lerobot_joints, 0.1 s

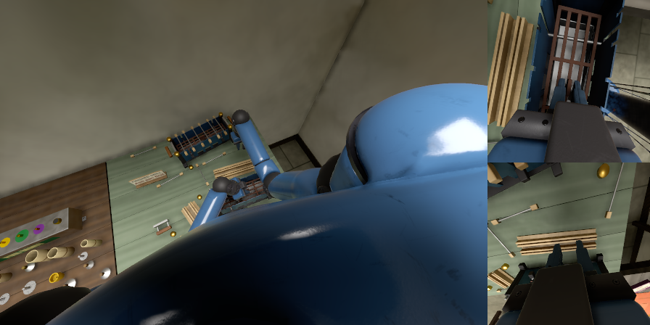R joints 0 14 89 0 -103 2, 520 -214 157, 0 0 -100, -3 -100 0, 29. L joints -48 -4 95 21 -72 -50, 297 -136 99, -3 -47 -88, -100 7 0, 16. Torso joints 826. Base. Camera 86 -26 930, 39 -18 -90, -42 -91 0
{"right_j1.pos": -0.2, "right_j2.pos": 13.9, "right_j3.pos": 88.8, "right_j4.pos": 0.0, "right_j5.pos": -103.0, "right_j6.pos": 1.8, "right_grip.pos": 31, "left_j1.pos": -47.7, "left_j2.pos": -3.6, "left_j3.pos": 95.0, "left_j4.pos": 21.0, "left_j5.pos": -72.2, "left_j6.pos": -49.6, "left_grip.pos": 17, "t1.pos": 825.7, "forward.pos": 0.0, "left.pos": 0.0, "turn_left.pos": 0.0}

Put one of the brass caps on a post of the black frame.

{"right_j1.pos": -0.2, "right_j2.pos": 13.9, "right_j3.pos": 88.9, "right_j4.pos": 0.0, "right_j5.pos": -103.1, "right_j6.pos": 1.9, "right_grip.pos": 31, "left_j1.pos": -47.7, "left_j2.pos": -3.7, "left_j3.pos": 97.2, "left_j4.pos": 20.7, "left_j5.pos": -74.2, "left_j6.pos": -48.8, "left_grip.pos": 17, "t1.pos": 825.7, "forward.pos": -0.1, "left.pos": 0.1, "turn_left.pos": 0.0}
